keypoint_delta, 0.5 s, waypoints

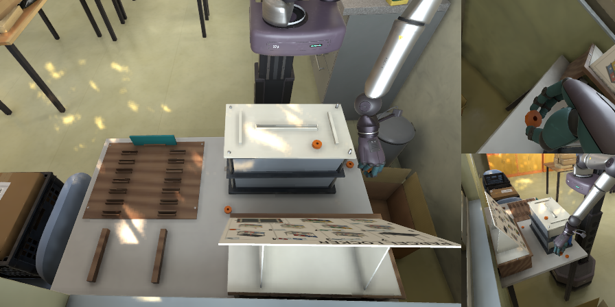R 428 825 496, 0 100 0, 20 0 -98, 19, tips 16 29 124, 24 64 126, 5 61 124, -10 43 56, -22 42 51. Base. Camera 917, -5 82 57, 100 6 0

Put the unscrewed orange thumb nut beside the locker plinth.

R488564505510499486489500515t501513497i498491497m501495498r500500500l501499501 B500500500
